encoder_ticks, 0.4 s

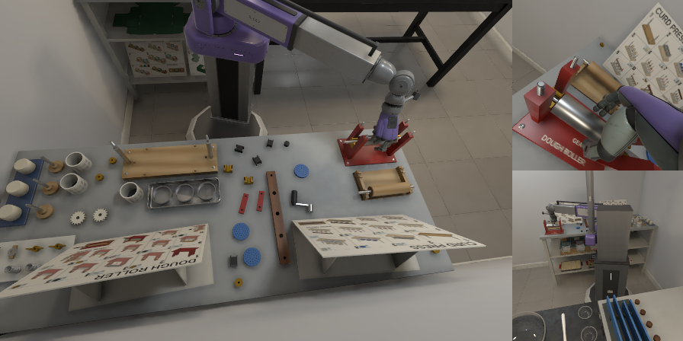R joints -67 88 250 -22 -72 55, 406 706 955, -17 -5 -98, 95 26 -18, 53, tips 15 13 122, 24 81 123, 6 81 123, -8 30 71, -18 30 62. Torso joints 696. Base. Camera 992 272 1705, -44 -1 -90, -16 98 7
1290,3053,250,1802,1227,2675,53,15,13,122,24,81,123,6,81,123,-8,30,71,-18,30,62,696,0,0,2048

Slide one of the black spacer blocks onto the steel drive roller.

1294,3085,254,1807,1198,2658,54,15,12,122,24,82,123,6,82,123,-8,31,76,-18,31,68,696,0,0,2048
